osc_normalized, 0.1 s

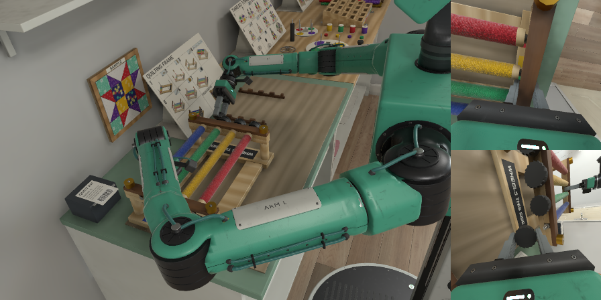R 691 -282 922, 0 83 -55, 8 55 83, 42. L 646 185 940, 0 0 -100, 8 100 0, 28. Base. Camera 159 780 1677, 35 -71 -61, -92 -37 -10

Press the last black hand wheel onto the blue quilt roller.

[0.014, -0.005, 0.026, 0.168, -0.253, 0.083, 0.41, 0.000, 0.000, 0.000, 0.000, 0.000, 0.000, 1.00, 0.000, 0.000, 0.000]
